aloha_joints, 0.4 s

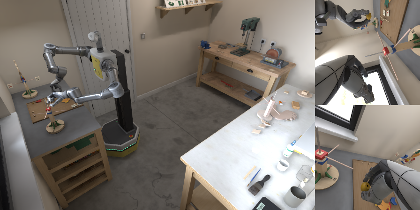R joints 104 28 -88 94 -101 91 -57, 556 44 1123, -7 8 -99, 80 -58 -10, 24, tips 15 30 134, 26 70 135, 6 71 135, -11 47 60. L joints 39 84 -54 117 -15 -13 28, 678 313 1194, 92 13 -37, -19 97 -12, 13, tips 16 -31 122, 18 -71 124, 7 -47 80, -11 -44 71. Torso joints 822. Base. Camera 750 1804 2081, -50 -63 -59, -78 62 0
[0.689, 1.469, -0.948, 2.044, -0.260, -0.226, 0.492, 0.12, 0.016, -0.031, 0.122, 0.018, -0.071, 0.124, 0.007, -0.047, 0.080, -0.011, -0.044, 0.071, 1.822, 0.486, -1.544, 1.640, -1.767, 1.594, -0.987, 0.23, 0.015, 0.030, 0.134, 0.026, 0.070, 0.135, 0.006, 0.071, 0.135, -0.011, 0.047, 0.060, 0.822, 0.000, 0.000, 0.000]

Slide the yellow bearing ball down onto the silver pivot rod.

[0.689, 1.470, -0.948, 2.044, -0.260, -0.226, 0.492, 0.12, 0.017, -0.031, 0.122, 0.017, -0.071, 0.124, 0.007, -0.047, 0.080, -0.011, -0.043, 0.071, 1.895, 0.417, -1.490, 1.410, -1.804, 1.484, -1.387, 0.09, 0.013, 0.040, 0.131, 0.025, 0.064, 0.133, 0.006, 0.066, 0.134, -0.011, 0.047, 0.060, 0.822, 0.000, 0.000, 0.000]
